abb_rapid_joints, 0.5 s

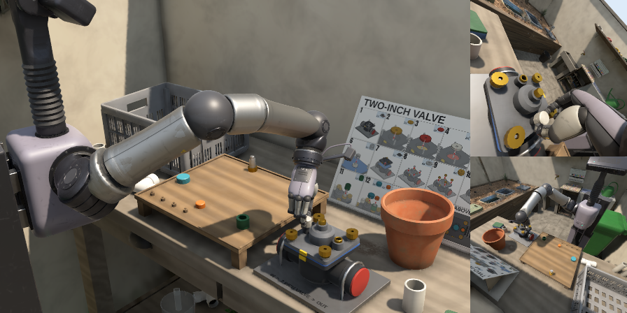R joints 133 31 21 76 125 99 -23, 472 -328 136, 0 0 -100, -81 -58 -1, 11, tips 12 23 105, 13 56 105, 5 37 62, -9 34 55. Torso joints 773. Base. Camera -179 -1133 768, 47 78 -42, 85 -53 -4
MoveAbsJ [132.8,31.0,20.5,76.4,125.3,99.5,-22.9], vmax, fine, tool0;
g_MoveTo 10.5;
Set_thumb [12.3,23.3,104.6];
Set_index [12.6,56.1,105.4];
Set_middle [5.4,36.7,62.0];
Set_ring [-8.6,34.1,55.4];
Set_torso [773.2];
Set_base [0.0,0.0,0.0];

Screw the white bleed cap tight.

MoveAbsJ [123.3,34.1,20.2,54.4,153.3,108.9,16.3], vmax, fine, tool0;
g_MoveTo 0.0;
Set_thumb [12.8,31.3,102.4];
Set_index [14.0,48.6,103.3];
Set_middle [5.5,36.8,58.9];
Set_ring [-8.6,34.1,52.4];
